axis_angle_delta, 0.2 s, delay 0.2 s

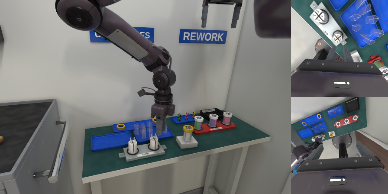R 442 30 496, 0 0 -100, 0 -100 0, 110. L 332 258 98, 1 1 -100, 86 -51 0, 25. Base. Camera -216 367 439, 94 -8 -34, -8 -100 2

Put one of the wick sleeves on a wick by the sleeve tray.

right position: 0.1 0.0 0.0; rotation: 0.36 0.93 -0.08 0.1
left position: 8.6 -0.7 0.5; rotation: -0.02 0.03 1.00 11.2; gripper: 3.2
base: 0.0 0.0 0.0
